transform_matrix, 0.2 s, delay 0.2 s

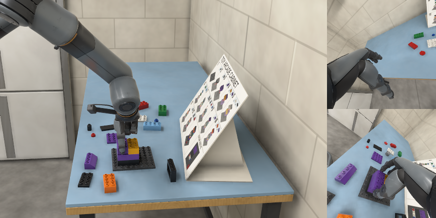R 431 -416 68, 0 0 -100, 62 79 0, 36, tips 17 11 124, 27 83 125, 6 45 64, -14 43 56. L 528 121 248, 0 0 -100, -100 0 0, 96, tips 17 13 122, 29 -106 123, 6 -107 125, -18 -107 121. Base. Camera -115 -1295 617, 57 72 -39, 79 -61 2
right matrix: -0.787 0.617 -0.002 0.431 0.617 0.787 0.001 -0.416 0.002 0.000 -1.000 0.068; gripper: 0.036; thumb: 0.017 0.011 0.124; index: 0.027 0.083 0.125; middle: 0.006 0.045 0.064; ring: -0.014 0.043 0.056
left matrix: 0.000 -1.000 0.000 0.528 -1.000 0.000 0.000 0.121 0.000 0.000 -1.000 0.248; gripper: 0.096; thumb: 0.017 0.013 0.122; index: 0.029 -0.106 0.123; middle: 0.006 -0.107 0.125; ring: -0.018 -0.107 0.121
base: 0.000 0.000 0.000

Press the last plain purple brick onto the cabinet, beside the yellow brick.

right matrix: -0.792 0.610 -0.002 0.432 0.610 0.792 0.001 -0.418 0.003 0.000 -1.000 0.066; gripper: 0.021; thumb: 0.023 0.053 0.112; index: 0.023 0.041 0.112; ring: -0.013 0.043 0.057
left matrix: 0.000 -1.000 0.001 0.528 -1.000 0.000 0.000 0.121 0.000 -0.001 -1.000 0.248
